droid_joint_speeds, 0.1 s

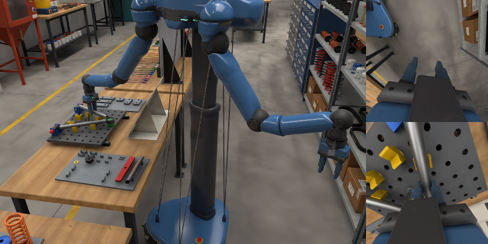R joints 81 32 49 0 -80 2, 160 -741 95, 0 0 -100, -99 -11 0, 25. L joints 95 32 83 0 -114 85, 38 745 286, 0 1 -100, 0 100 1, 47. Torso joints 832. Base. Camera 1098 996 1028, -63 -61 -48, -68 73 -2

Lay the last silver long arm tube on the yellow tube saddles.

[-0.01, 0.03, -0.12, 0.00, 0.09, 0.01, 0.84, 0.00, 0.00, 0.00, 0.00, 0.00, 0.00, 0.50, 0.000, 0.000, 0.000, 0.00]
